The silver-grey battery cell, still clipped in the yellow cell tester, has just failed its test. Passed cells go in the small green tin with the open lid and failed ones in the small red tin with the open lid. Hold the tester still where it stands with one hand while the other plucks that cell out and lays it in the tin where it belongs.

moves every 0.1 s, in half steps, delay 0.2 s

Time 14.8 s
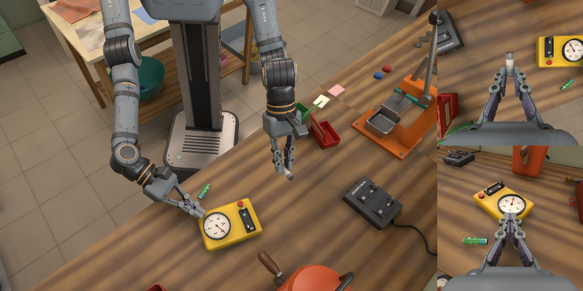C555 R486664319578544456451500413000e431619423 L543645345512590458405499469013e548639436

L599490600543500509500
L599490600546500510500
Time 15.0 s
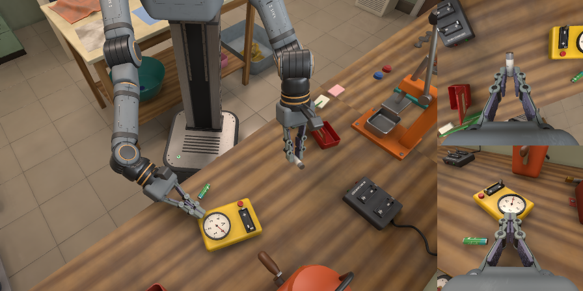C555 R486664319578545456451500413000e431619423 L551644353511593465405499469013e561635439

L599492600546498510500
L596492597547498509500
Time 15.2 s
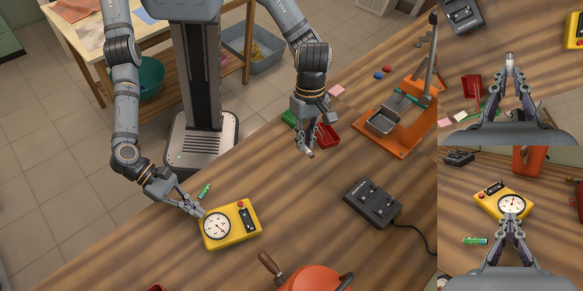C555 R486664319578545456451500413000e431619423 L559644361509596475405501469013e573627443

L592492592545498508500
L580494581539498508500
